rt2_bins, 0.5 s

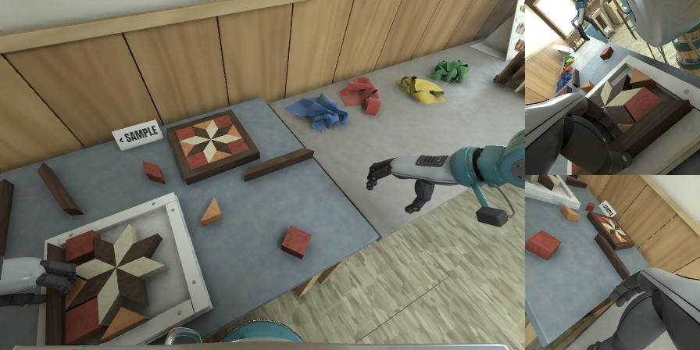R 401 -279 102, 0 0 -100, 71 71 0, 71, tips 15 3 124, 21 90 126, 4 90 126. L 223 378 64, 0 0 -100, -47 88 0, 22, tips 16 -25 125, 22 -62 125, 5 -63 125. Base. Camera 142 0 518, 61 0 -80, 0 -100 0

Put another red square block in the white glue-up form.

0 128 128 128 128 128 128 65 128 128 128 128 128 128 128 128 128 128 128 142 128 128 128 158 128 133 128 128 121 129 128 121 129 128 128 128
